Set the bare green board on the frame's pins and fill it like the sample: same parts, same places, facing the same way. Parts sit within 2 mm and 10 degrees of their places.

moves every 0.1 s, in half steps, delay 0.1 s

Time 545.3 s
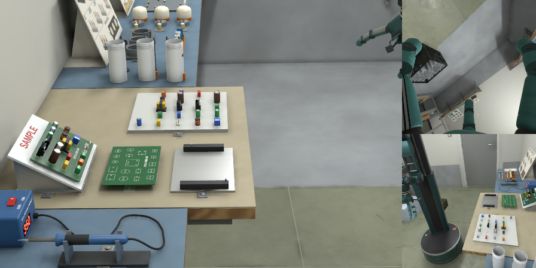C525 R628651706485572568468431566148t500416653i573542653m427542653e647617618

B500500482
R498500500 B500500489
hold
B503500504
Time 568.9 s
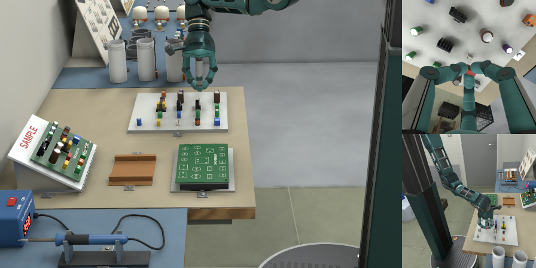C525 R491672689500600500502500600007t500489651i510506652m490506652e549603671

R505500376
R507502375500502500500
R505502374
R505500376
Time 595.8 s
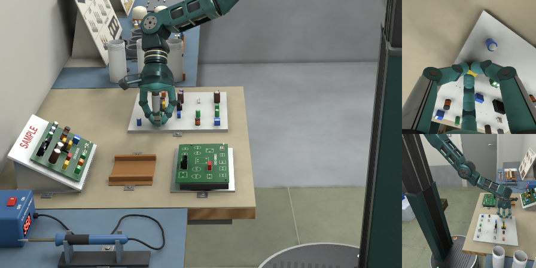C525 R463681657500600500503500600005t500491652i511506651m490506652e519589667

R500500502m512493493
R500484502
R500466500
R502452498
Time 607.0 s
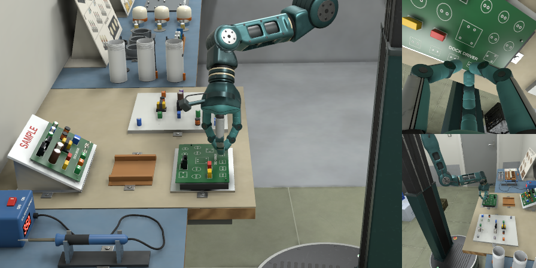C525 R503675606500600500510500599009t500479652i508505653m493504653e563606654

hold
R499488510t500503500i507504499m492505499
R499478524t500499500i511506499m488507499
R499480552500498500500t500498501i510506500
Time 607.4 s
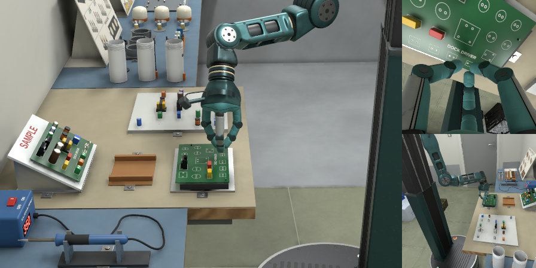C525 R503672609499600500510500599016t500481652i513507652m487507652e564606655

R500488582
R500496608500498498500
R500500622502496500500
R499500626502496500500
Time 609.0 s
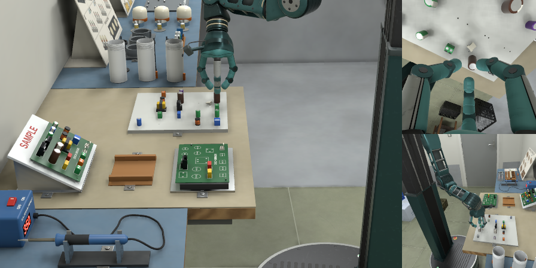C525 R503672694500600500502500600028t500478653i519511653m481511652e555604671

hold
hold
R500510500
R500522500
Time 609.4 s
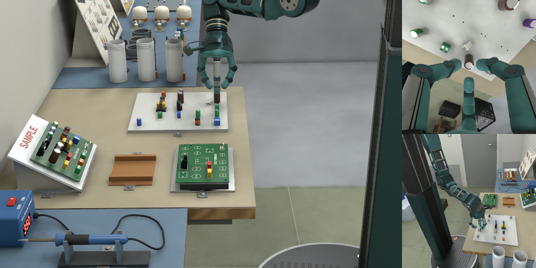C525 R503673695500600500503500600028t500478653i519511653m481511652e555604672

R498528500
R498524500
R500514498
hold
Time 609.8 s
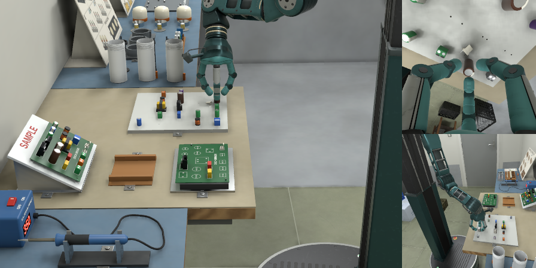C525 R503678695500600500503500600028t500478653i519511653m481511652e554604672

hold
hold
Rt500504500i497498500m502499501
Rt500506500i495497500m504498501
Rt500506500m504498500
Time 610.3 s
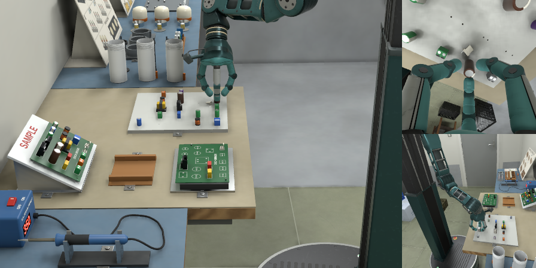C525 R503678695500600500503500600025t500480653i518510653m481511653e554604672

Rt500506500i495497500m505497500
Rt500506500i495497500m505497500
Rt500501500i499500500m505497500
Rt500504498i496498498m504498498
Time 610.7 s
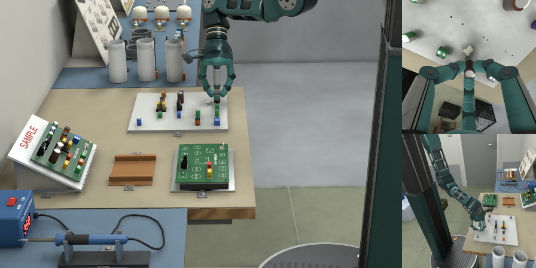C525 R503677695500600500503500600015t500485654i514508654m485508654e554604672

Rt500508495i490494494m509495494
Rt500510495i488493493m510494493
Rm510494494
hold
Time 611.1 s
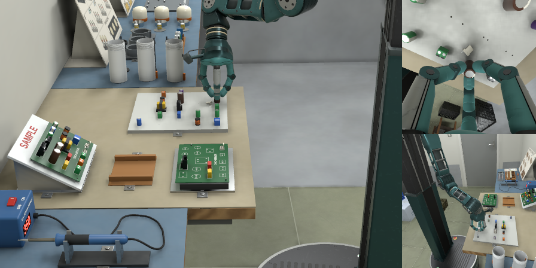C525 R503678695500600500503500600013t500486653i513508652m486508652e554604672

R500502500i490494495
R500504502
hold
Ri488493494m511494494
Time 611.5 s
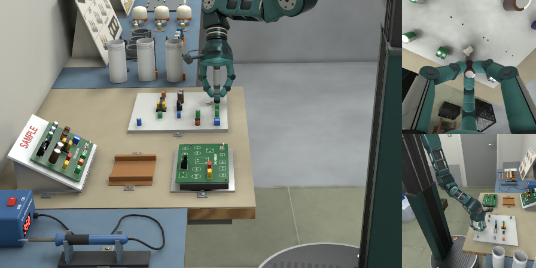C525 R503678695500600500502500600013t500486653i513507652m487508652e554604672

Rt500511495i487492493m512493493
Rt500512494i486491492m514492492
R500500500
R500486500502500502500
R500468500502500504500t500510495i488493493m511493494
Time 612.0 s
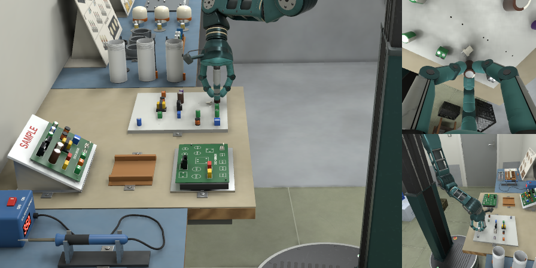C525 R503678695500600500503500600012t500486652i513507652m487508652e554604672

R500456500504500508500t500508496i490494494m509495495
R502456498507500512500
R501464486505500510500t500509496i489493494m510494495
R496474468502500508500t500508496i490494495
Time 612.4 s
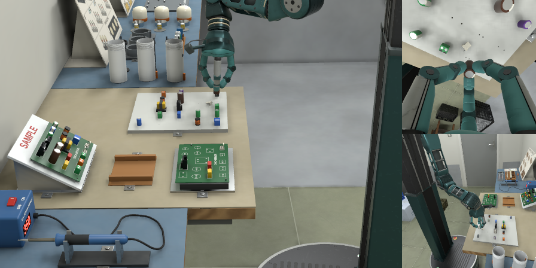C525 R503669694493600504503496600013t500486652i513507652m486508652e559605668

R491484440500500502500
R487494415496500498500
R484498395493500490500
R482500383493500486500
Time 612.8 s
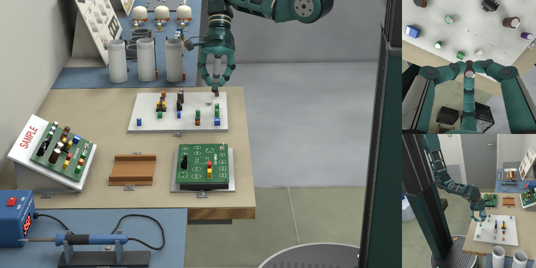C525 R501666680493600503503497600013t500486652i513507652m486508652e563606663

R481500375495500488500t500510496i488492494m512493494
R483500373t500511495i486492492m513493493
R485500373498500498500i486491492m514492493
R485500373
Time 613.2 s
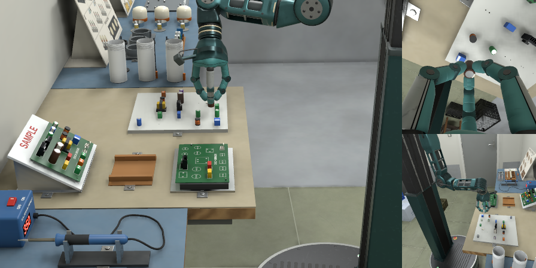C525 R498666653500600501502499600013t500486653i513507652m486508652e563606659

R483500373t500512494
R481500373m514492492
R481500373
R481500373
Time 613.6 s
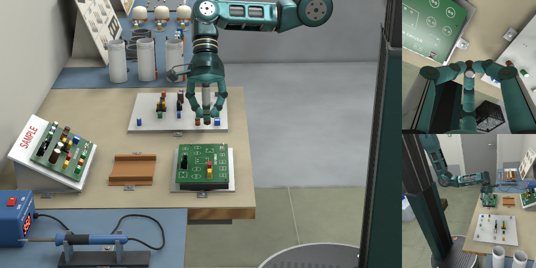C525 R494666626500600501502499600012t500486652i513507652m487508652e558606655

R481500375
R481500375
R481500377
R482502387
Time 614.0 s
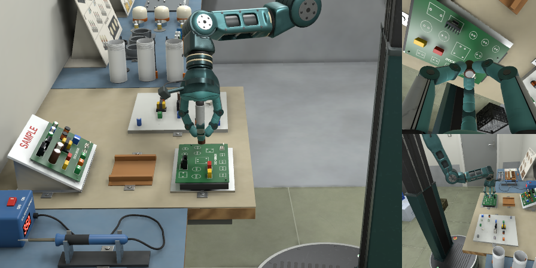C525 R491666599500600501502499600012t500486652i513507652m487508652e548602645

R485508413
R491518440
R494526470
R497528490
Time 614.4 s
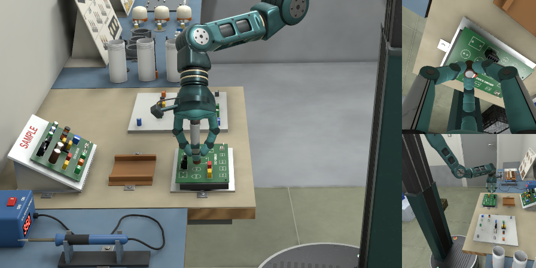C525 R488669582500600501502499600012t500486652i513507652m487508652e541598637

R498518500t500510495i488492493m512493493
Rt500508497i490493495m510495495
Ri490493495
R500500500t500508496i490493495
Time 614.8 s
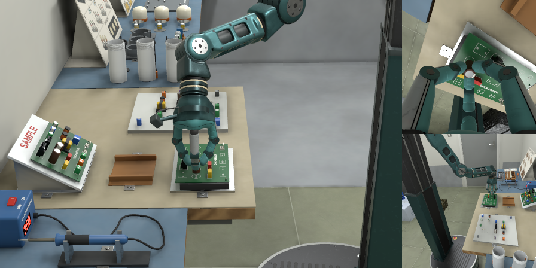C525 R488672582500600500502500600013t500486653i513507653m487508652e540598636

Ri490493494
R500504500
R500508500
R500508500
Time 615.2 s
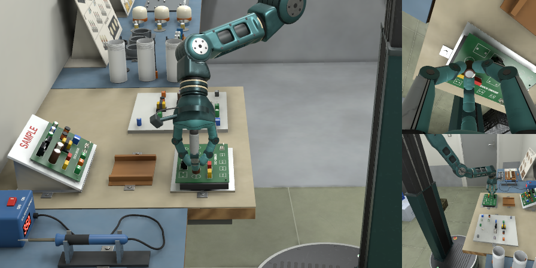C525 R488673582500600500502500600013t500486653i513507653m487508652e540598636

R500506500
R500506500
R500506500
hold
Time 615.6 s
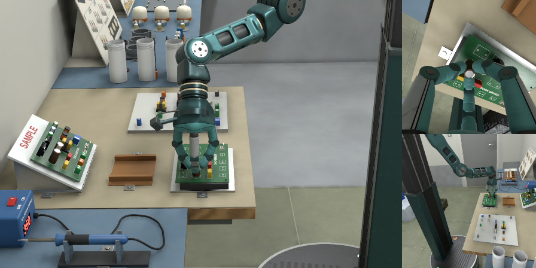C525 R488674582500600500502500600013t500486653i513507652m487508652e540598636

hold
hold
R500502500t500504498i495496497m505497497
Rt500500501i499500500m501500500
R500502500t500499500i501500500m499500500
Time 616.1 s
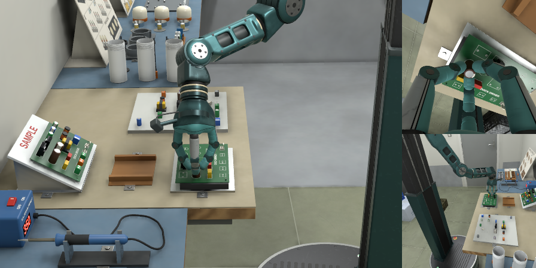C525 R488675582500600500502500600014t500485653i513508653m486508653e540597636

Rt500499500i501501500m499501500
Rt500498499i502501499m498501499
Rt500497500i502501500m498501500
Rt500496500i503502500m497502500
R500498500t500497500i502501500m499501500
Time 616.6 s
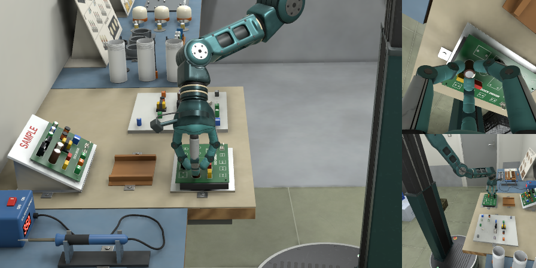C525 R488675582500600500502500600020t500482653i516509652m484509652e540597636

R500482500
R500464502
R500458502
R500462502
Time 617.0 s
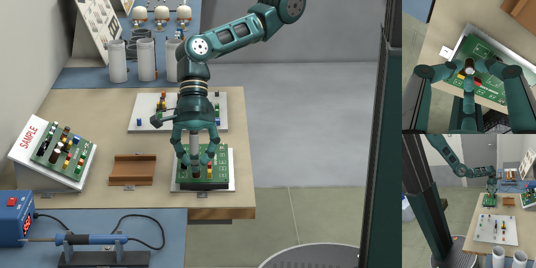C525 R488670582500600500502500600023t500480653i517510652m483510652e541598637

R500478500
hold
hold
hold
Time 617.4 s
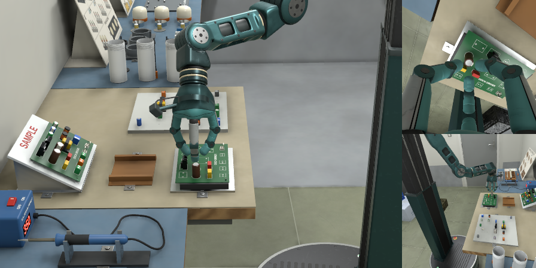C525 R488666582500600500502500600023t500480653i517510652m483510652e541599637

hold
Rt500507499i502501500m499501500
Rt500512494
Rt500512494
Rt500512493
Rt500511492
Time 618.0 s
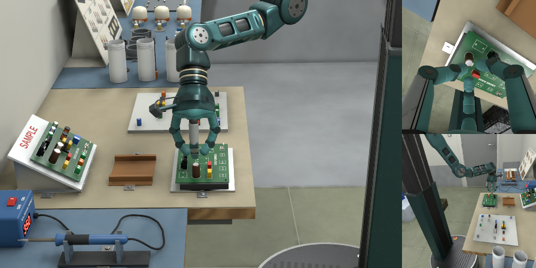C525 R488666582500600500502500600017t500492647i519511652m482511652e541599637

Rt500511492
Rt500510491
Rt500510491
Rt500509491
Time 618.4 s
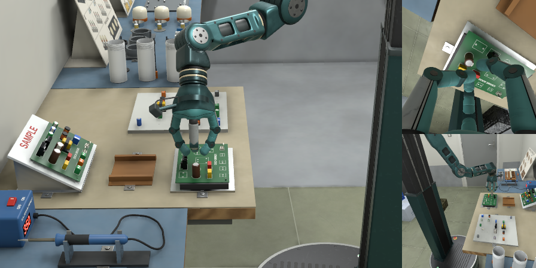C525 R488666582500600500502500600016t500506637i519511652m482511652e541598637

Rt500508492
Rt500508490
Rt500507493
R500498504t500507493
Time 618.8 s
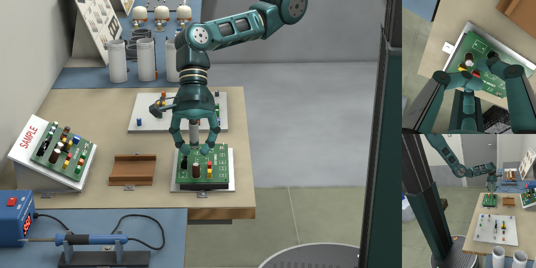C525 R488666582500600500502500600024t500517625i519511652m482511652e541599637

R503498518t500507493
R504500536500498500500t500506493
R507500564500494502500t500504495
R511500586500488504500t500502496
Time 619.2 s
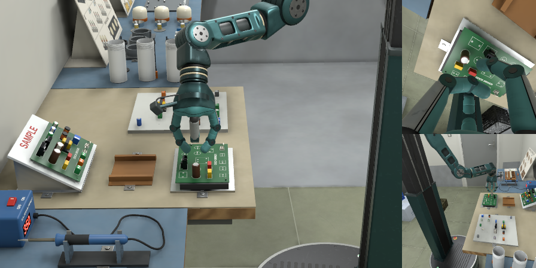C525 R488666587500600500501500600029t500526617i519511652m482511652e545601642

R513500599502478506500t500501497
R514500605506472508500t500501497
R514500605509466510500t500501497
R514502603509462510500t500501497
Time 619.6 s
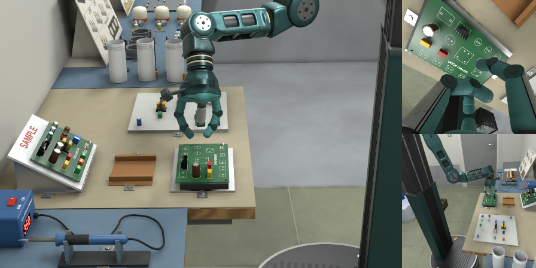C525 R491666609494600502485497599030t500527613i519511652m482511652e553605652

R513502599511458509500t500501497
R511502600513456509500t500501497
R511500600513456511500t500501497
R513500597515456511500
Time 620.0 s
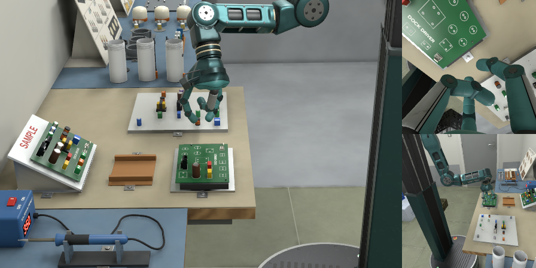C525 R494666630485599505456489589031t500529609i519511652m482511652e560606657

R513502597517456515500t500500497
R513502595517456519500t500500498
R513502595519460521500
R513500597523462519500t500501501
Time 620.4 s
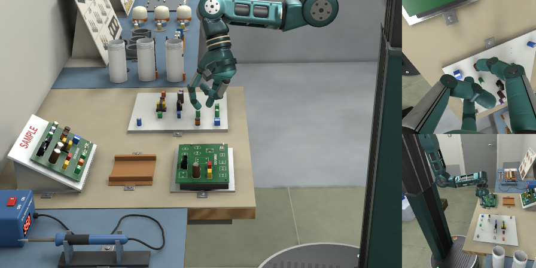C525 R496666651471595508432473569031t500529606i519511652m481511652e569607659

R511500602525464515500
R512502604524468509500
R510502606522474505500
R509504602520480503500
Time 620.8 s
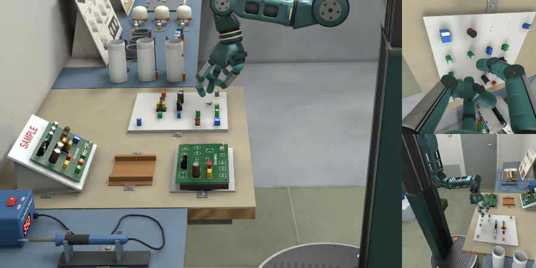C525 R499666672459590513421457545032t500530607i519511652m481511652e573607658

R509510586514488499500t500499499
R505520564508494496500t500499500
R500534538502498492500
R499544518497498486500
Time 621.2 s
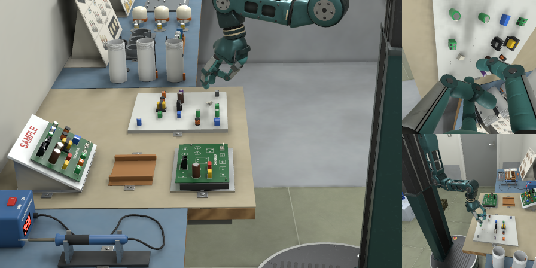C525 R501669689459590516417456535032t500529606i519511652m481511652e569607659

R498544506497500488500
R498538502500500492500
R500522500500500496500t500500499
hold
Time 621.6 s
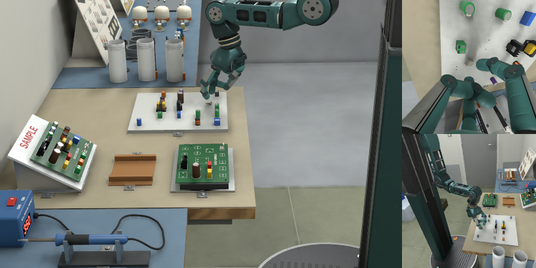C525 R501678690465593514414463535031t500529607i519511652m481511652e565606661

hold
Rt500500501
R500502500
R498508500
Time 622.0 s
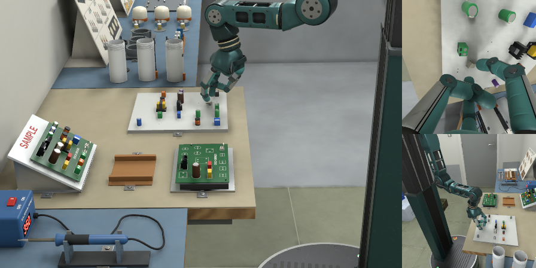C525 R501678690465593514414463535032t500529606i519511652m481511652e565606661

R498512500500498500500
R500514500t500500499
R500514500
R500510500t500500499
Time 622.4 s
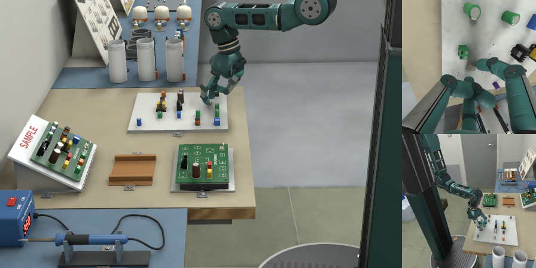C525 R501681690465593514414463534032t500529606i519511652m481511652e564606662

R500508500
Rt500500501
hold
hold
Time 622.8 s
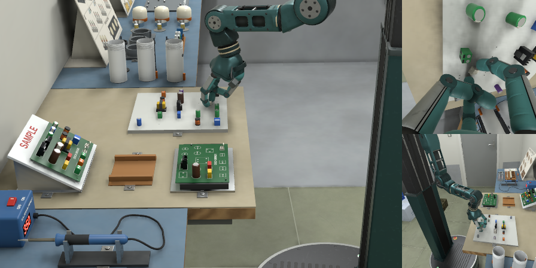C525 R501682690465593514414463534031t500529606i519511652m482511652e564606662

Rt500500499
Ri498499500
Rm502499500
hold
Rt500500501
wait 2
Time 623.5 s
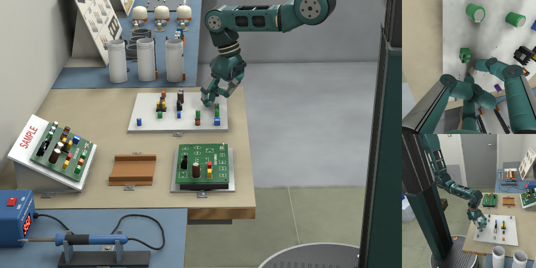C525 R501682690465593514414463534029t500529606i518510652m483510652e564606662

Rt500500499
Rm500500501
hold
Ri499499500
Rt500500501m500500499
Rm500500499
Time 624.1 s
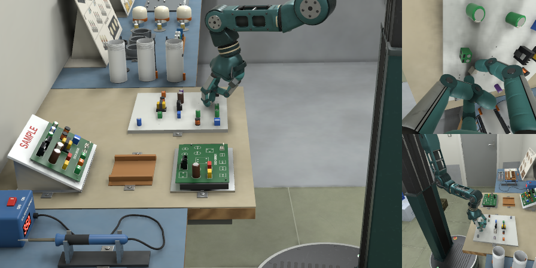C525 R501682690465593514414463534029t500529606i517510652m483510653e564606662

hold
Rt500500499
R500500500
R500498500
hold
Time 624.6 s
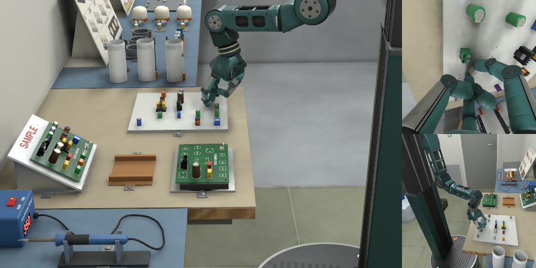C525 R501682690465593514414463534028t500529605i516509652m483510652e564606662

Rt500500501
R498500500m500500501
hold
Rt500500499i498499500m502499500
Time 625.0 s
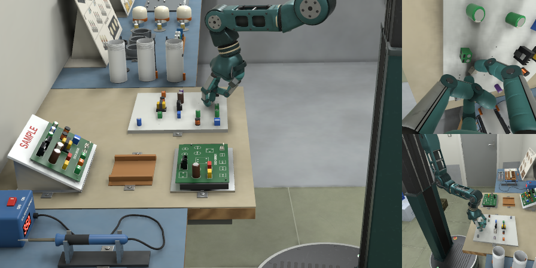C525 R501682690465593514414463534028t500529606i516509652m483510653e564606662

hold
Ri498499499m503498499
Rt500500501i497498499
Rm503499499
hold
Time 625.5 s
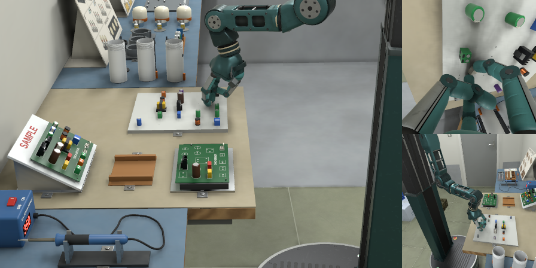C525 R501682690465593514414463534024t500529606i514508652m486508652e564606662

Ri498499499m503499499
Rt500500499i498499499
hold
hold
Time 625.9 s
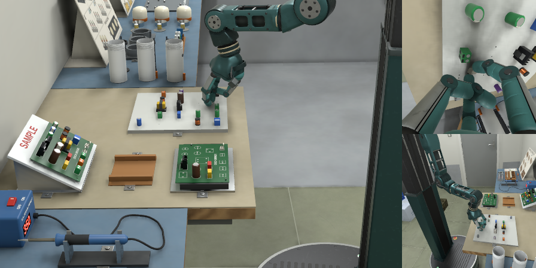C525 R501682690465593514414463534023t500529606i513508652m486508652e564606662

R500496500
R500494500
R500492500
R500490500
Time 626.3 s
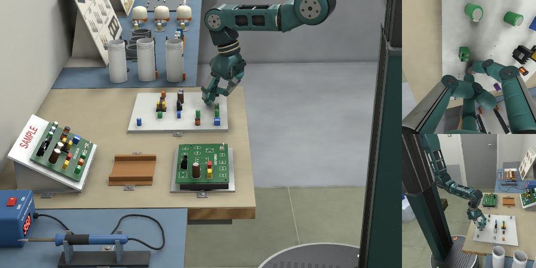C525 R501681690465593514414463534023t500529605i513508652m486508652e564606662

R500486500
R500482500
R500482500
R500486500
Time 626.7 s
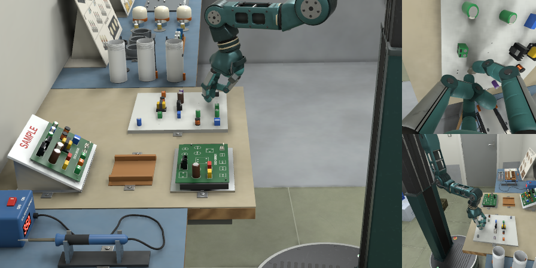C525 R500678690465593514414463534023t500529605i513508652m486508652e565606661

hold
R500498500
hold
hold
R500484500500500502500
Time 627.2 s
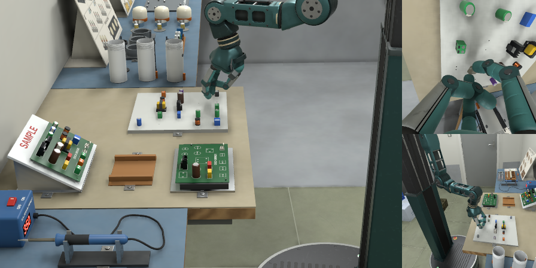C525 R501676690465593514414463534023t500529605i513508652m486508652e565606661

R500470496
R501468486502500504500
R501474474502502506500
R497484452500504504500
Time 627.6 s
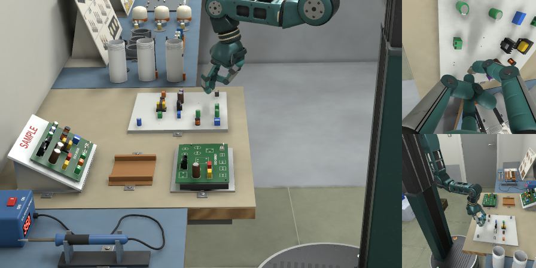C525 R501671688463592515415460534023t500529605i513508652m486508652e568607660

R496492432496510500500
R496496418496516496500
R495500412494522496500
R493500410492528496500
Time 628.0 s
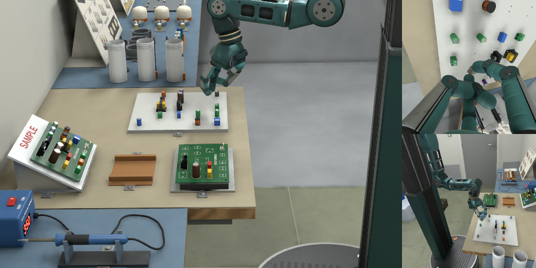C525 R500669673465592517418461542023t500529605i513508652m486508652e570607659

R493500412492532496500
R494500416494536492500
R494500418493538490500
R494500418496540492500
